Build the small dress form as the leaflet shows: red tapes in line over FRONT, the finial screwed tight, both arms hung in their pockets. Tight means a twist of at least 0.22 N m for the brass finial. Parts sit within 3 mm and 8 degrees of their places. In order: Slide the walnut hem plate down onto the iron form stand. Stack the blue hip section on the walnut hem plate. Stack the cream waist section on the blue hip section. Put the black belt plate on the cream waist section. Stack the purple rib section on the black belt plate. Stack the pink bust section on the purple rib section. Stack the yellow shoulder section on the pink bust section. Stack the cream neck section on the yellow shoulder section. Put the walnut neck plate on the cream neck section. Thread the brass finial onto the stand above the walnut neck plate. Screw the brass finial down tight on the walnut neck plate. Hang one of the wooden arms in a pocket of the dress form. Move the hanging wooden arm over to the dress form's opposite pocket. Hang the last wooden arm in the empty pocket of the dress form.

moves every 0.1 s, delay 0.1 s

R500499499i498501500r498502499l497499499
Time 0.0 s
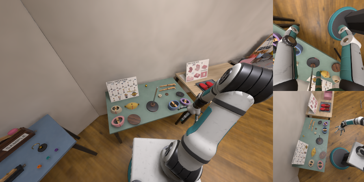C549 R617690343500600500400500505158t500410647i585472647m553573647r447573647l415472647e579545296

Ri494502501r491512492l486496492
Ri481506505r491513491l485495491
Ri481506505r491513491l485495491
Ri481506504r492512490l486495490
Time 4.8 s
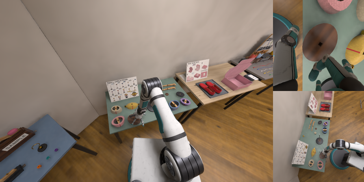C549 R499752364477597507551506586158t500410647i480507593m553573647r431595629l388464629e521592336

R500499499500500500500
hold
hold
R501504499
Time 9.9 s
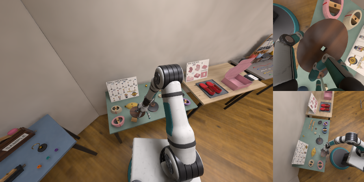C549 R509714366472596503526504597158t500426648i480507593m538560651r431595629l388464629e535560323

R516440505500493500500
R515440505499494499500
R514440505499496499500
R514439506499498499500
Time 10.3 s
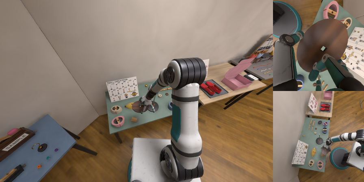C549 R516689368472596500515504599158t500426648i480507593m538560651r431595629l388464629e541546308

R514439506499499499500
R514439505499500498500
R514439505499502498500
R514439505499504499500
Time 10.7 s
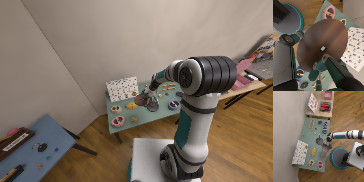C549 R521663370475597499513504599158t500426648i480507593m538560651r431595629l388464629e544537293

R513438505499505500500
R514439504499505500500
R514439503499506500500
R513442502500507500500
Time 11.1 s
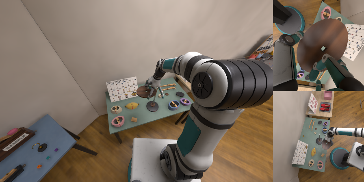C549 R527637373476597500520505598158t500426648i480507593m538560651r431595629l388464629e546532281

R512447501500506500500
R510457500500505500500
R507469500500504500500
R505480500
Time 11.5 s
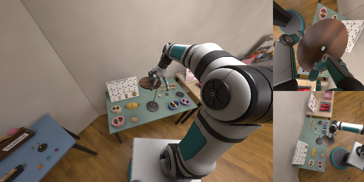C549 R532616374476597502529505596158t500426648i480507593m538560651r431595629l388464629e547530273

R503491500500501500500
hold
hold
hold
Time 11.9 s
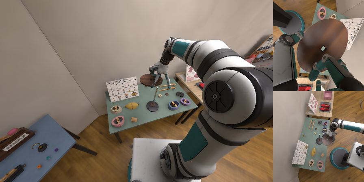C549 R533611374476597503531505595158t500426648i480507593m538560651r431595629l388464629e547530272

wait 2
B502496502
B507489507
B513479513
B519471518
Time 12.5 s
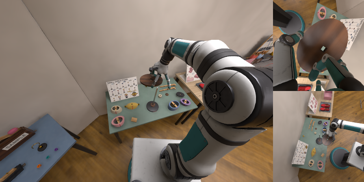C549 R533611374477597503531505595158t500426648i480507593m538560651r431595629l388464629e548530273

B524463523
B528457527
B532451531
B535447533
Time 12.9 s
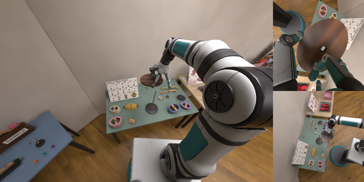C549 R533611374476597503531505595158t500426648i480507593m538560651r431595629l388464629e548530272

B537444535
B538443536
B538443537
B537444536
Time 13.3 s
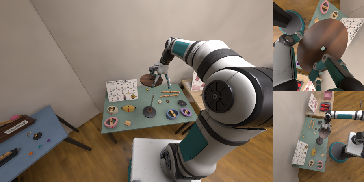C549 R533611374476597503531505595158t500426648i480507593m538560651r431595629l388464629e547530272

B535447534
B533451531
B529456528
B524462524
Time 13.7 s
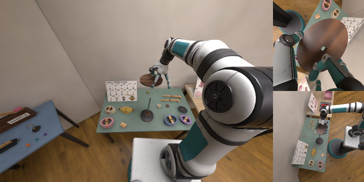C549 R532611374476597503531505595158t500426648i480507593m538560651r431595629l388464629e546530272

B519470519
B514478514
B508487508
hold
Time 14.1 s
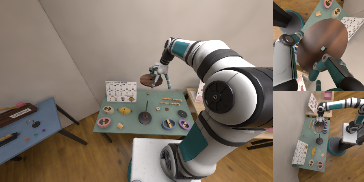C549 R532611374476597503531505595158t500426648i480507593m538560651r431595629l388464629e546530272

hold
B500500500
R500501500
R503506501e500506502
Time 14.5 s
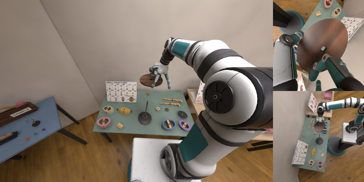C549 R533611374476597503531505595158t500426648i480507593m538560651r431595629l388464629e548530272

R503511499e500513500
R501515498e500518499
R500519498e500520500
R501524498e500521501
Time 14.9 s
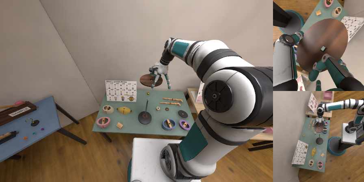C549 R532611374476597503531505595158t500426648i480507593m538560651r431595629l388464629e547531272

R502525498e500521501
R502522499e500521500
R501519499e500521500
R501518499e500521500
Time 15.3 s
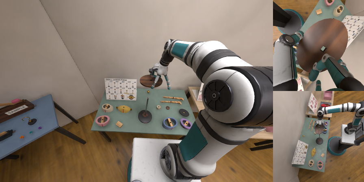C549 R533613374476597503531505595158t500426648i480507593m538560651r431595629l388464629e547530273

R501518498e500521500
R501520498e500521500
R501519498e500521500
R501519499e500521500
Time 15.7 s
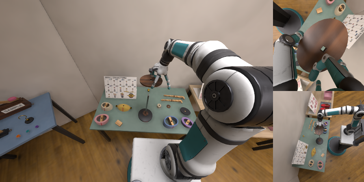C549 R533613374476597503531505595158t500426648i480507593m538560651r431595629l388464629e547530273

R501520499e500521500
R501521499e500521500
R502520498e500521500
R502519498e500521500
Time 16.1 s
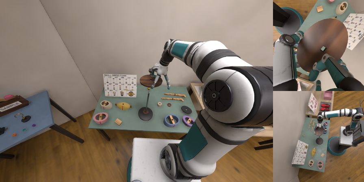C549 R532613374476597503531505595158t500426648i480507593m538560651r431595629l388464629e547531273

R501519498e500521500
R501519499e500521500
R501519499e500521500
R501519499e500521500
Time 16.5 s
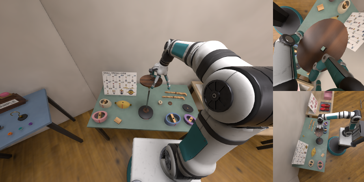C549 R533613374476597503531505595158t500426648i480507593m538560651r431595629l388464629e547530273

R501518499e500521500
R501514499e500521499
R501509498e500516499
R501504498e500508499
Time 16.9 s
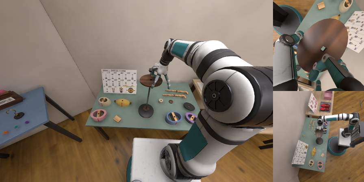C549 R532611374476597503531505595158t500426648i480507593m538560651r431595629l388464629e547530272

hold
hold
hold
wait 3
R501505498
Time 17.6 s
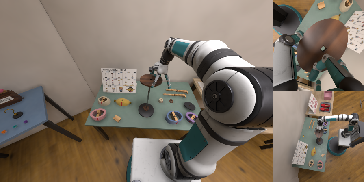C549 R532611374476597503531505595158t500426648i480507593m538560651r431595629l388464629e547530272

R500511497500500501500
R499514496
R499513496500500501500
R500513496
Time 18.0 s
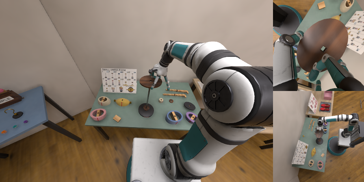C549 R532615373476597503531505595158t500426648i480507593m538560651r431595629l388464629e547530273

R501512498500499501500
R501511498
R501511499
R501511499
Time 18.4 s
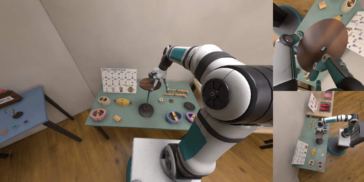C549 R532621373475597502530506595158t500426648i480507593m538560651r431595629l388464629e547530274

R501511499
R501510498500500503500
R502512499500500506500
R502513500500500508500
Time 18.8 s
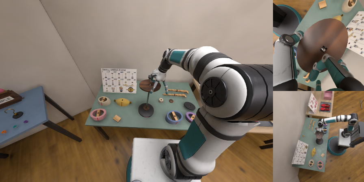C549 R532625373473596502530506595158t500426648i480507593m538560651r431595629l388464629e547530276

R502509499501500509500
R502508499501500509500
R502509499500500510500
R502509499500500510500
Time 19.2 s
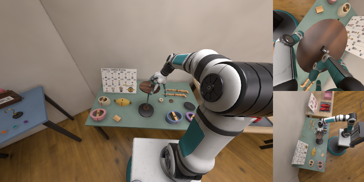C549 R532630373461592503529510595158t500426648i480507593m538560651r431595629l388464629e549531278

R502510499500500509500
R501516499500500507500
R501524499500500504500
R501534499
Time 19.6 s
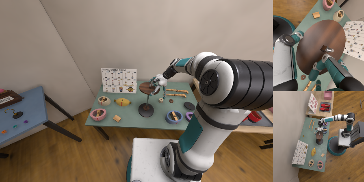C549 R532635373450586502528514595158t500426648i480507593m538560651r431595629l388464629e551532283

R501542499
R500547499
R501548499
R501548499
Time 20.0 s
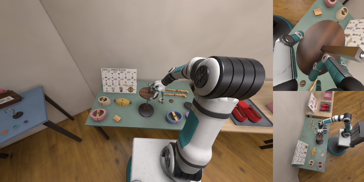C549 R532652373449586502527514595158t500426648i480507593m538560651r431595629l388464629e552536292

R501548499
R500548499
R500548499
R501548499
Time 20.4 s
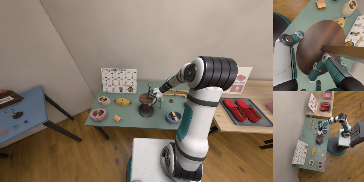C549 R532673373449586502527514595158t500426648i480507593m538560651r431595629l388464629e554543305

R501548499
R501546499
R500543499
R500535499
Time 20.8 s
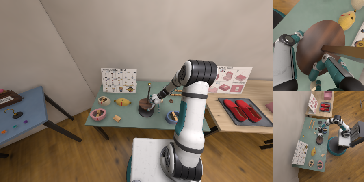C549 R532694373449586502527514595158t500426648i480507593m538560651r431595629l388464629e556554317

R500526499
R501518499
R501513499
R500506499
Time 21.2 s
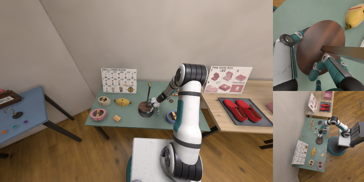C549 R532706372449586502527514595158t500426648i480507593m538560651r431595629l388464629e557562325

hold
hold
Rt500496501m503504500
Rt500503503m501501501
Rt500507504m499499502
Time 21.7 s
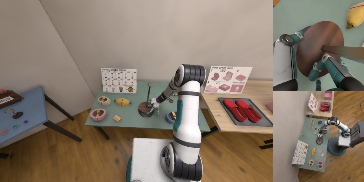C549 R532708373449586502527514595158t500425648i480507593m539561651r431595629l388464629e557563326

Rt500507504m499498502
Rt500503502m500499501
Rt500496500m502502500
Rt500487497m506505498
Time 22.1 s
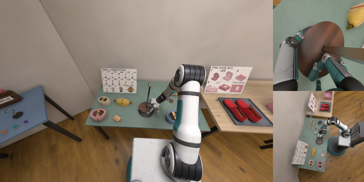C549 R532708372449586502527514595158t500425651i480507593m541563653r431595629l388464629e557563326

Rt500481493m507508497
Rt500482493m507507497
R501499499t500495498m505504497
Rt500504501m505504497
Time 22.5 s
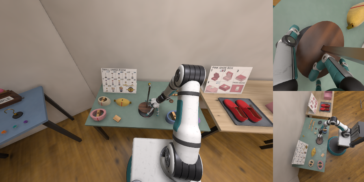C549 R531708372449586502527514595158t500405645i480507593m548571650r431595629l388464629e557563325

Rt500507502m505504497
R501498499m503501498
R501492499m501500498
R501483499m500499499
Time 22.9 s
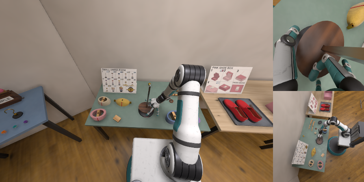C549 R532708372449586502527514595158t500411647i480507593m553574647r431595629l388464629e557563325

R505472497501499500500m499499500
R512464496501498499500
R526464492502497497500
R538468489502495496500m500499500
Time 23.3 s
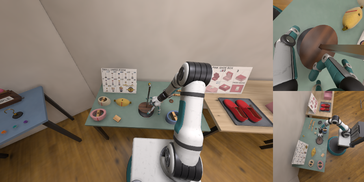C549 R534698372449586503526512596158t500412647i480507593m552572647r431595629l388464629e557556319

R546473486502493495500
R551479485502492494500
R554486483501493494500
R555493483500494495500
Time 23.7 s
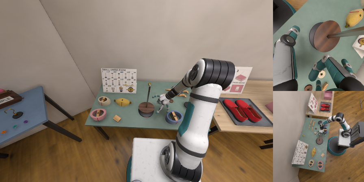C549 R552686367456590502518507598158t500412647i480507593m552571647r431595629l388464629e563547308

R555501483499495496500
R555508482498497497500
R553514480497498499500
R551518480
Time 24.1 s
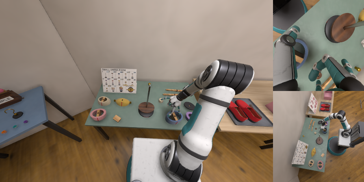C549 R576686359460592498512507599158t500412647i480507593m552571647r431595629l388464629e572548305

R545519481498500501500
R537518483498500502500
R526514487498500501500
R517509492499500500500
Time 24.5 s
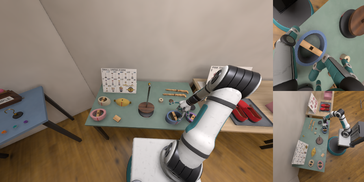C549 R595693352458591495511510599158t500412647i480507593m552571647r431595629l388464629e584554306

R508504496500500500500
R503501498
hold
hold
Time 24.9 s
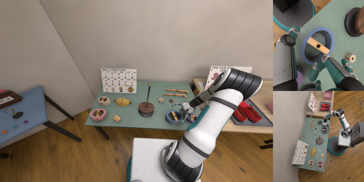C549 R599696350458590495511511599158t500412647i480507593m552571647r431595629l388464629e588557306

hold
hold
R499500499
hold
hold
R499499499
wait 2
R500504499
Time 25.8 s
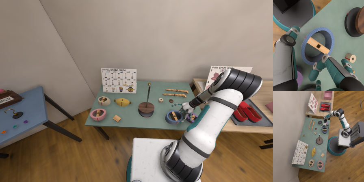C549 R599696349458591495511511599158t500412647i480507593m552571647r431595629l388464629e588557306

R500509499500501500500
R500511499
R499511499
R499511499
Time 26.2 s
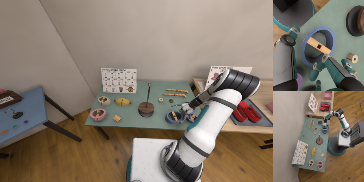C549 R599699349458590495512511599158t500412647i480507593m552571647r431595629l388464629e589559308

R500511499
R500511499
R500511499
R499511499
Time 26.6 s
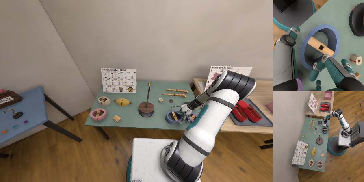C549 R599705349458590495512511599158t500412647i480507593m552571647r431595629l388464629e591562310

R499511499
R500510499
R500508499
R500504499
